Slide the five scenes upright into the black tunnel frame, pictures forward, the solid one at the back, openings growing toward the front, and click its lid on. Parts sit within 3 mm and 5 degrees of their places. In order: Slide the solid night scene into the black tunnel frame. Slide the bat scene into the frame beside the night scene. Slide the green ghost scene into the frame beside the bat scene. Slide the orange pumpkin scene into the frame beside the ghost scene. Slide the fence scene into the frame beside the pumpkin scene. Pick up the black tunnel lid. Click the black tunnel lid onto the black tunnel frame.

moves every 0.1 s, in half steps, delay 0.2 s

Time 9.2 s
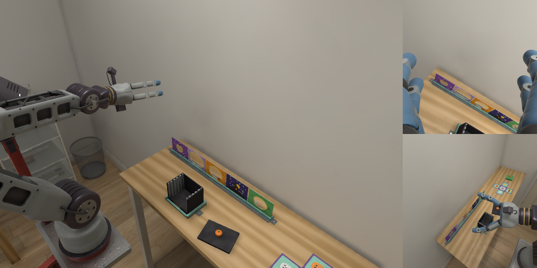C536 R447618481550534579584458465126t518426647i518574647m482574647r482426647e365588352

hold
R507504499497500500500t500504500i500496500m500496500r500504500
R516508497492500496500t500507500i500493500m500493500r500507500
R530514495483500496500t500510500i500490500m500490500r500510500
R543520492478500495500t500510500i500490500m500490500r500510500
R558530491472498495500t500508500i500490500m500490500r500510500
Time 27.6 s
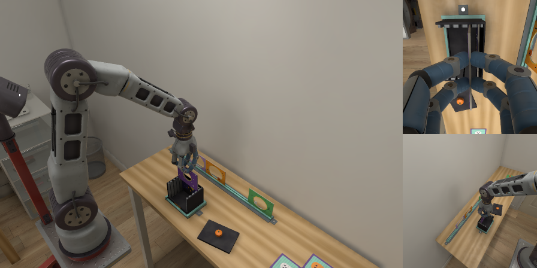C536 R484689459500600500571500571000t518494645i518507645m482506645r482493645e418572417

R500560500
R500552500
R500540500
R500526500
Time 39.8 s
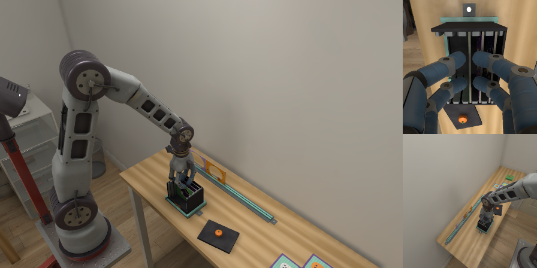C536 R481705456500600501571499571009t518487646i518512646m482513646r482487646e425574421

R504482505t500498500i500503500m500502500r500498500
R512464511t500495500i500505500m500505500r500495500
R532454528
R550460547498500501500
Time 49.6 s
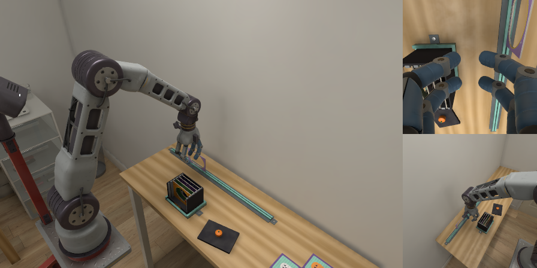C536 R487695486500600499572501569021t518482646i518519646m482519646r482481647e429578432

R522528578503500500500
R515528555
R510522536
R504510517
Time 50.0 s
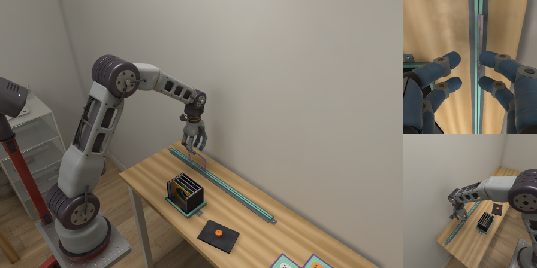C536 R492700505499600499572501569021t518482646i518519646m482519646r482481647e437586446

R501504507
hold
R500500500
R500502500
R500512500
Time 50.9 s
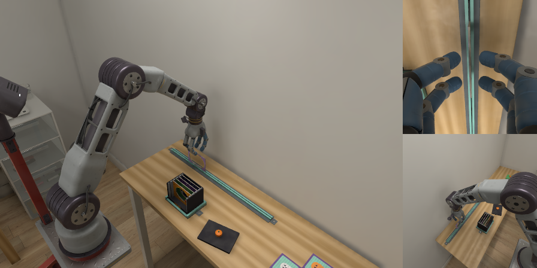C536 R493705509500600500571500570021t518482646i518519646m482519646r482482647e440590450

R500512500t500501501i500499501m500499501r500501501
Rt500505498i500492497m500492497r500508497
R500502500t500501500i500499500m500499500r500501500
Rt500504499i500495498m500495498r500505498
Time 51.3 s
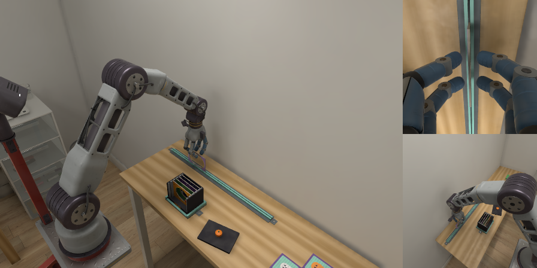C536 R493710509500600500571500570015t518484647i518516647m482516647r482485647e441592452

Rt500508497i500489496m500489496r500511496
Rt500501501i500500501m500500501r500500501
Rt500501502r500495503
Rt500501500i500498500m500498500r500503499
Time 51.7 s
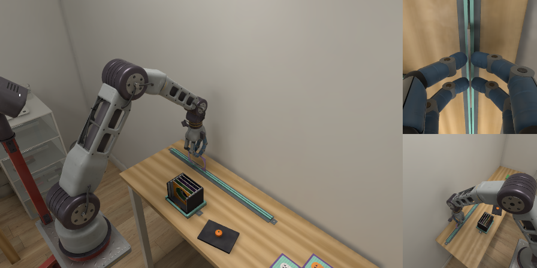C536 R493710509500600500571500570000t518491644i518508644m482508644r482492644e441592452

Rt500511495i500484493m500484493r500517493
Rt500518491i500473486m500473486r500528485
Rt500501500i500499500m500499500r500501500
Rt500507497i500490495m500490495r500511495
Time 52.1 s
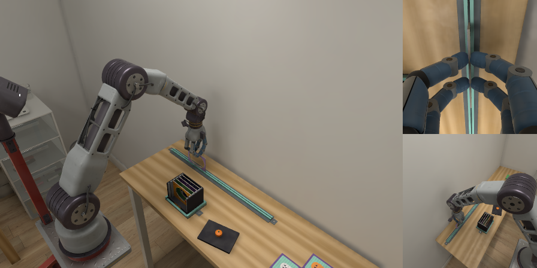C536 R493710509500600500571500570000t518493645i518507644m482507644r482493645e441592452

Rt500514493i500479489m500479489r500521489
Rt500517491i500476486m500476486r500524486
Rt500516491
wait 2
R499484498
R497468497
R494446490
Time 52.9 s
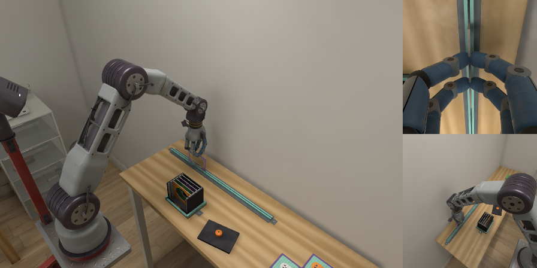C536 R493710509500600500571500570000t518493645i518506645m482506644r482493645e441592452

R489434481
R479420466
R471418454
R470422439
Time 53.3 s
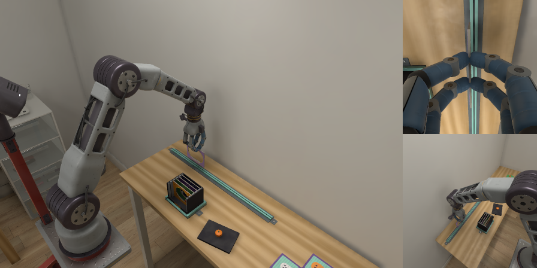C536 R491698506500600500571500570000t518493645i518506645m482506644r482493645e437587447

R469434426
R473454413
R475472403
R480488399
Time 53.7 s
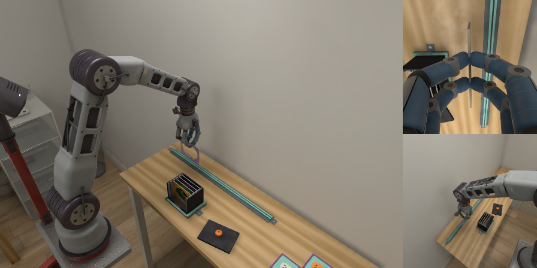C536 R485683492500600501571500570000t518493645i518506645m482506644r482493645e427578434

R480496396
R482502395
R482504398
R483506409
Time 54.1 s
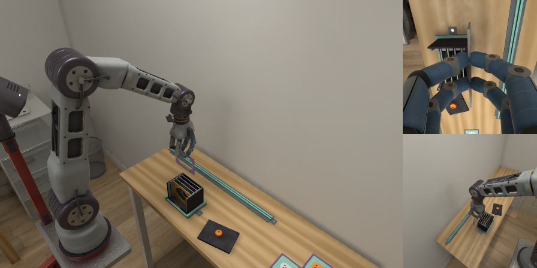C536 R481681471500600501571500570000t518493645i518506645m482506644r482493645e418572421

R482508423
R486508444
R490506464
R494504481
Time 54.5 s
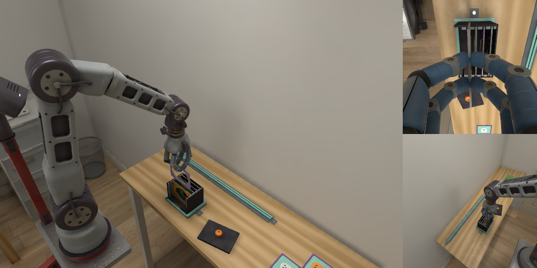C536 R477682453500600501571500570000t518493645i518506645m482506644r482493645e410570411

hold
hold
hold
R500506500
R498512501497502500500
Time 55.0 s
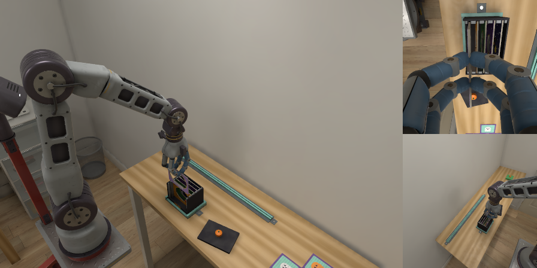C536 R476683450500600500571500570000t518493645i518506645m482506644r482493645e407570409

R498518501
R500520500
R500526500
R500534500
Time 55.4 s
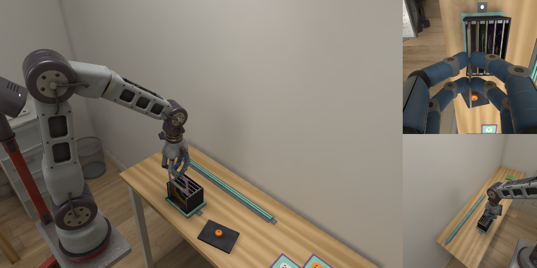C536 R476685450500600499572501569000t518493645i518506645m482506644r482493645e409570410

R500548500
R500558500
R499560498
R500554500
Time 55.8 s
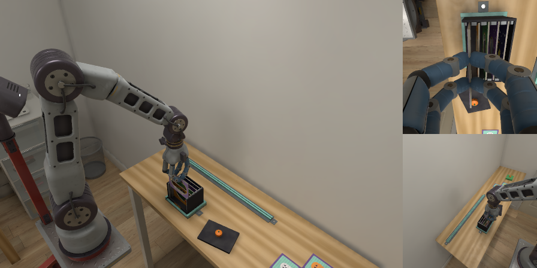C536 R476692450500600499572501569000t518493645i518506644m482506644r482493645e413570413

R500542500
R500528500
R500512500502500499500
hold
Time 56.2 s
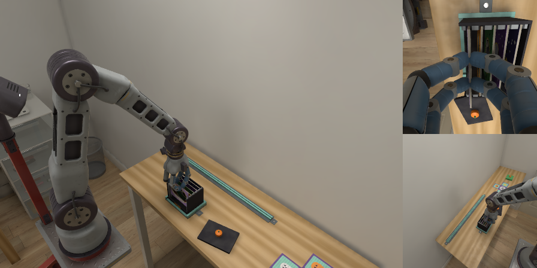C536 R476703450500600499572501569000t518493645i518506644m482506644r482493645e420572417

hold
R500500500t500512494i500483491m500483491r500518490
Rt500504498i500494497m500494497r500506497
Rt500499500i500501500m500501500r500499500
hold
Rt500499500
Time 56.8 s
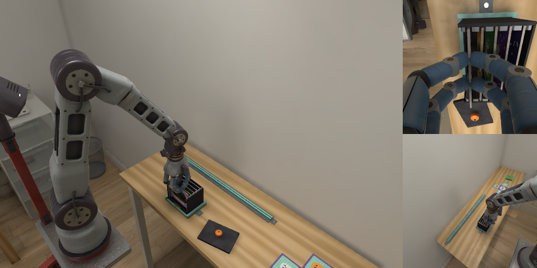C536 R476705450500600499572500569000t518492645i518508645m482508645r482492645e421573418

Ri500500499m500500499r500500499
Rt500498500i500501500m500501500r500499500
Ri500502500
Ri500501500m500501500r500499500
hold
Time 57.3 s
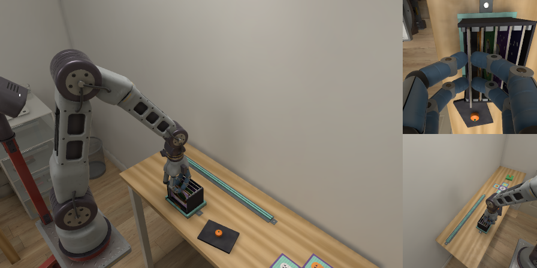C536 R476705450500600499572500569002t518490645i518509645m482509645r482491645e421573418

Rt500499500i500502500m500502500r500498500
Rt500498501i500503501m500503501r500497501
Rt500497501m500503501r500497501
R500498500t500496501i500504501m500505501r500496501
R502492499502500499500t500493500i500507501m500507501r500493501
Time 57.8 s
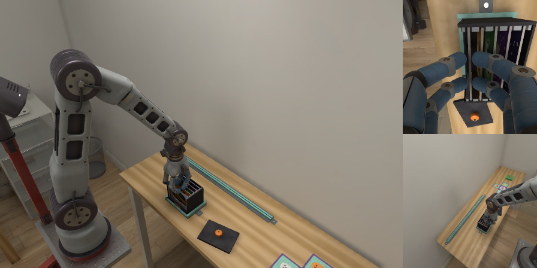C536 R476705450500600499572500569007t518488645i518511645m482511645r482489645e421573418

R503484495502502496500t500491500i500510501m500510501r500490501
R506476492506514492500t500489501i500512501m500511501r500489501
R511468488514526488500t500489500i500512500m500512500r500488500
R517468480520542486500
